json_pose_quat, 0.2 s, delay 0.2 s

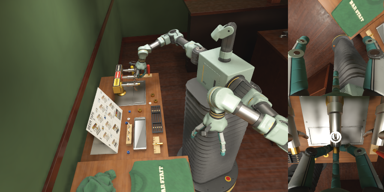R 355 -611 184, 19 -8 -98, -77 -63 -10, 13, tips 0 -16 146, 14 9 146, -9 5 144. L 333 358 450, 0 0 -100, 84 -54 0, 142, tips 0 82 147, 71 -41 147, -71 -41 147. Base. Camera 758 808 1204, -22 -73 -65, -93 35 -8
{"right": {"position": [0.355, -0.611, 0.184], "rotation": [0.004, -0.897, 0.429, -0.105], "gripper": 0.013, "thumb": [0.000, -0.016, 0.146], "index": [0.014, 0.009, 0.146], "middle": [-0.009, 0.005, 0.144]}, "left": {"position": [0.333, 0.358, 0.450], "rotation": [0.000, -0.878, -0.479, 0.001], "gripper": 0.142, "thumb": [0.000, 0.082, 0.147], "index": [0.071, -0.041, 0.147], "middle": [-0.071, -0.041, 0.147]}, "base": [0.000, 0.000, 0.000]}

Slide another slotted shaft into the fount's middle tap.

{"right": {"position": [0.356, -0.612, 0.185], "rotation": [0.004, -0.897, 0.428, -0.107], "gripper": 0.022, "thumb": [0.000, -0.021, 0.146], "index": [0.018, 0.010, 0.146], "middle": [-0.013, 0.007, 0.144]}, "left": {"rotation": [0.001, -0.878, -0.479, 0.002]}}
